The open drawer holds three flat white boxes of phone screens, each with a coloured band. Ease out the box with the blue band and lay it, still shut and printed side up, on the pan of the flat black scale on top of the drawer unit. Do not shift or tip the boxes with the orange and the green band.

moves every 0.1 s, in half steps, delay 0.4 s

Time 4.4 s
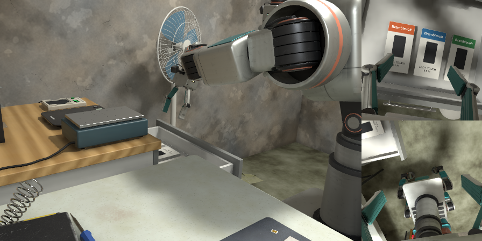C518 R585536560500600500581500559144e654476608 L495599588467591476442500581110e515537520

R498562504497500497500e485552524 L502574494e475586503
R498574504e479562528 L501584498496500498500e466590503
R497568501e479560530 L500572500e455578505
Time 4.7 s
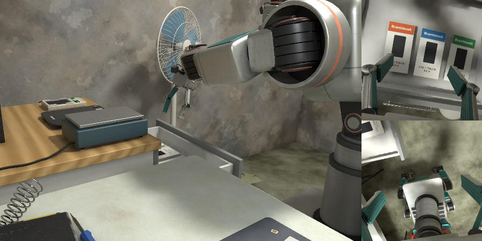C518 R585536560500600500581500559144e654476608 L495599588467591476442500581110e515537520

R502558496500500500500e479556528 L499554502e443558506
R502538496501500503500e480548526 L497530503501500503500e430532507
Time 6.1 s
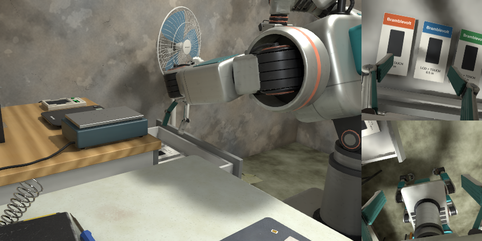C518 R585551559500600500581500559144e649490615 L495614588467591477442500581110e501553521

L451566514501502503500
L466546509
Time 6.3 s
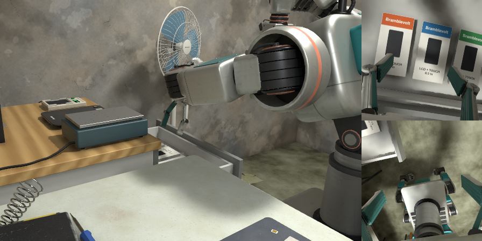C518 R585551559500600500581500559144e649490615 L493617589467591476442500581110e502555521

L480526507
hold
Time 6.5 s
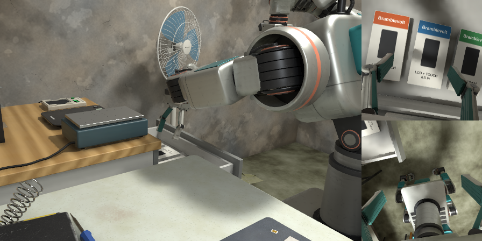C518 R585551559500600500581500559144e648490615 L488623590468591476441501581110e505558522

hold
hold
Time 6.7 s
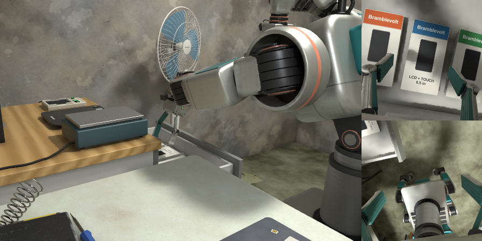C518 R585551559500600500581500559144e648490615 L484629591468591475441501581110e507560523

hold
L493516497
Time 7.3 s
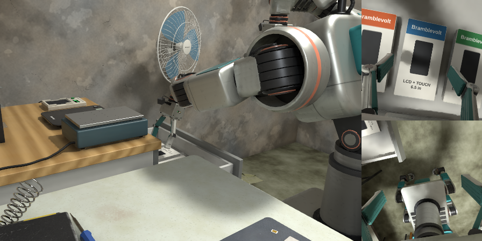C518 R585551559500600500581500559144e648490615 L482632591467591476442500582110e509561524

L489550491
L490548492
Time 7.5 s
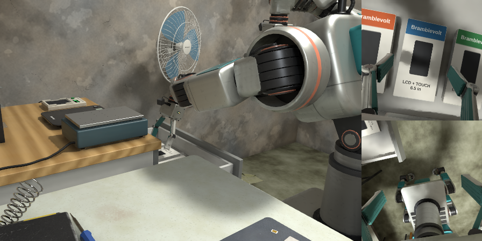C518 R585551559500600500581500559144e648490615 L481633591467591476442500581110e509561524

L492544492
L494530498
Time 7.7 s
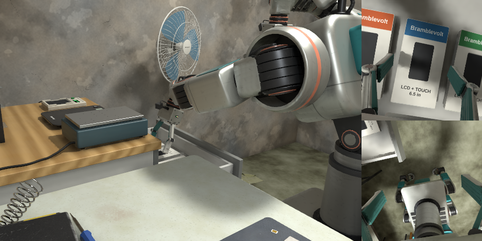C518 R585551559500600500581500559144e648490615 L479638590467591476442500581110e509563523

L498516499
hold
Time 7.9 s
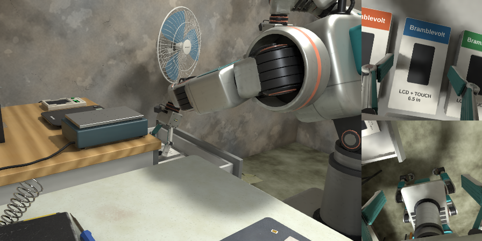C518 R585551559500600500581500559144e649490615 L478641589467591476441500581110e510564523

hold
hold
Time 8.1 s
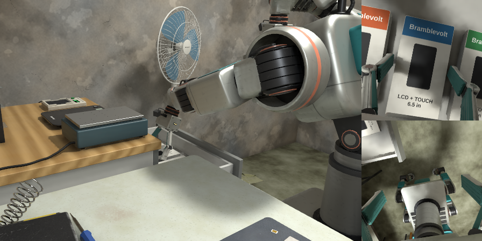C518 R585551559500600500581500559144e648490615 L477645588467591476441500581110e511565523

L498500499500500500482
hold
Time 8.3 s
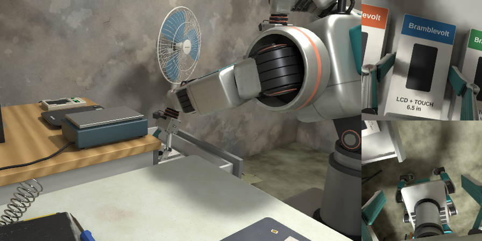C518 R585551559500600500581500559144e648490615 L477647588467591476441500581110e512566524

L500500500
hold
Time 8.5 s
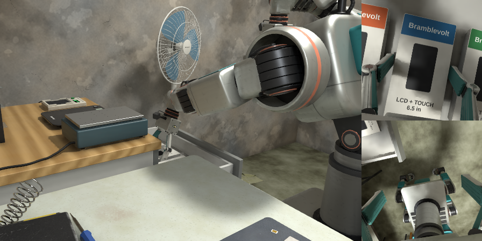C518 R585551559500600500581500559144e648490615 L477647588467591476441500581110e512566524

hold
hold
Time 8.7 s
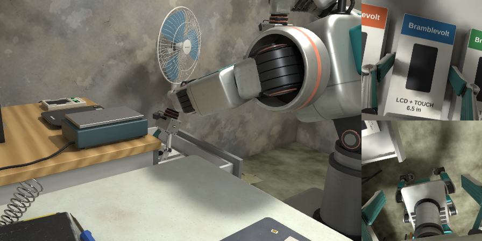C518 R585551559500600500581500559144e648490615 L477647588467591476441500581110e512566524

hold
hold
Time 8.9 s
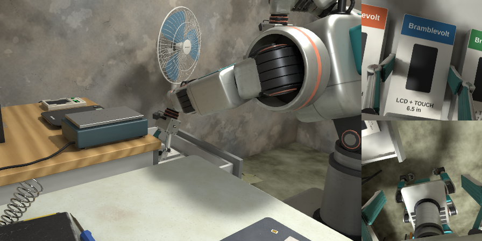C518 R585551559500600500581500559144e648490615 L477647588467591476441500581099e512566524

L504484502
L506468502
L509448504
L510436507
L512434507
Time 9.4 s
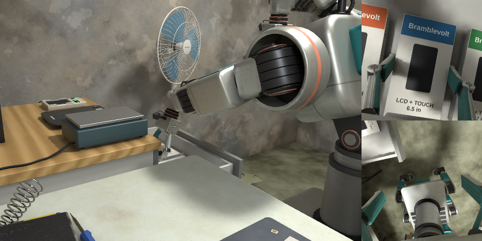C518 R585551559500600500581500559144e648490615 L477647588467591476441500581099e512566524

L510440507e484474502
L508458506
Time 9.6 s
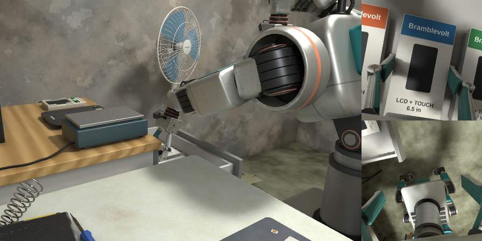C518 R585551559500600500581500559144e648490615 L478646589467591476441500581099e511566523

L506476502
hold
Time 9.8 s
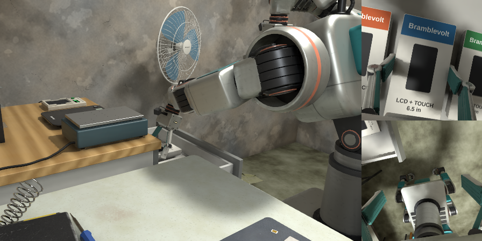C518 R585551559500600500581500559144e649490615 L478641589467591476442500581099e509565522

hold
hold
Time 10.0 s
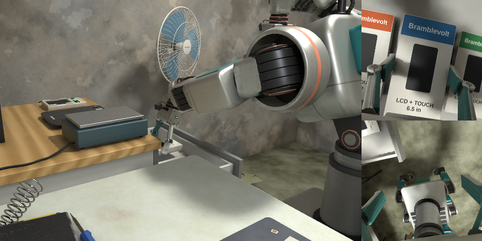C518 R585551559500600500581500559144e648490615 L479636590467591476441500581099e508563522

hold
L496468494
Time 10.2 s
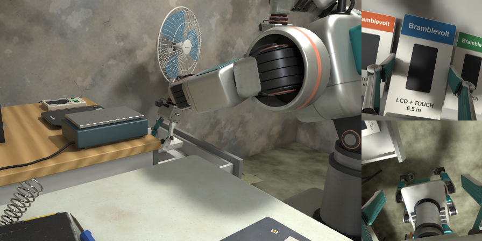C518 R585551559500600500581500559144e648490615 L480634590467591476441500581099e507561522

L489436489
L482398481
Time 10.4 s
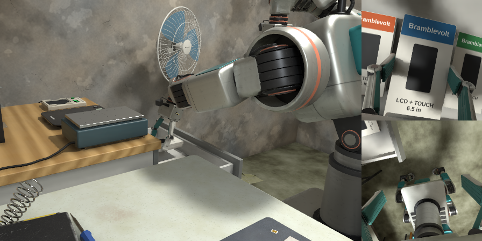C518 R585551559500600500581500559144e648490615 L480633590467591476441500581099e507561522

L479374478
L475358477
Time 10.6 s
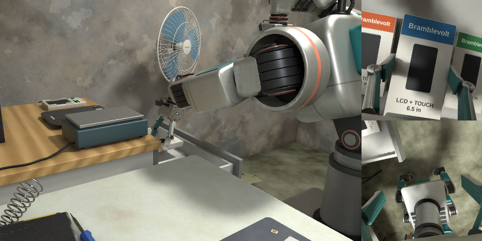C518 R585551559500600500581500559144e648490615 L480633590467591476441500581099e507561522

L473350476
L472346473e452400480
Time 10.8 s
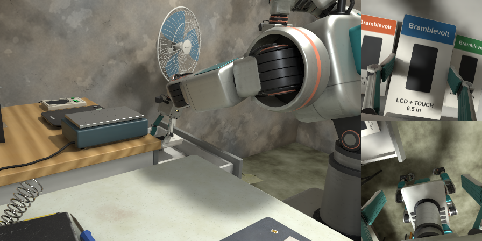C518 R585551559500600500581500559144e648490615 L479628589466591476442499581099e505560521

L471348471e453382478
L466354466e455370472
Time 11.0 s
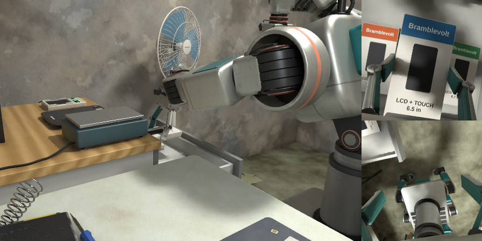C518 R585551559500600500581500559144e649490615 L478619587466591477442499581099e501557519

L456364460e460378466
L437380448e457388452
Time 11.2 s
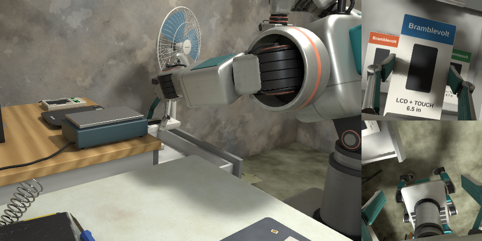C518 R585551559500600500581500559144e649490615 L476608586466591477442499581099e497552517

L419400434e455414438
L403432422
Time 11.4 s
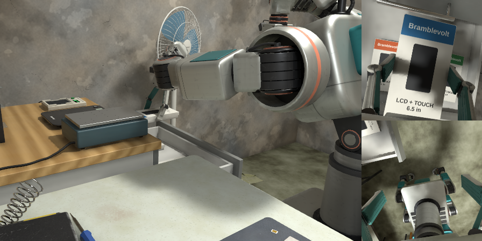C518 R585551559500600500581500559144e649490615 L473596584466591477442499581099e493544515

L393460414
L385482408
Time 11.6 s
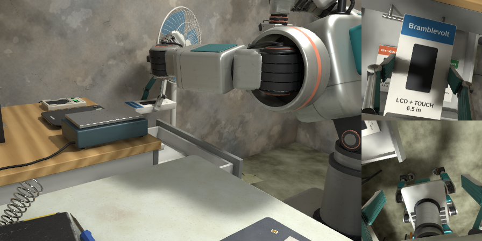C518 R585551559500600500581500559144e648490615 L470586581466591477442499581099e490535513

L380492404
L378494403
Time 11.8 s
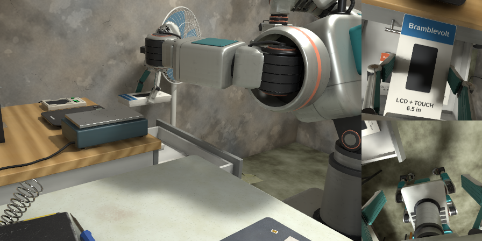C518 R585551559500600500581500559144e648490615 L464578576466591476442500581099e486527509

L381496406
L382496405
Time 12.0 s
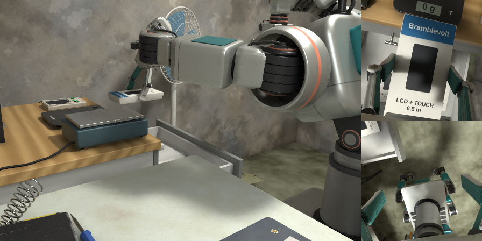C518 R585551559500600500581500559144e649490615 L456576569467591476442500581099e483525503

L382498405
L381498400
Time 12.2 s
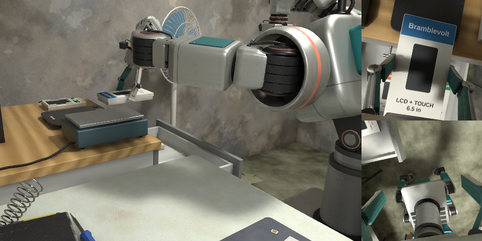C518 R585551559500600500581500559144e649490615 L447575562467591476441500581099e479525496

L384502399
L392504407
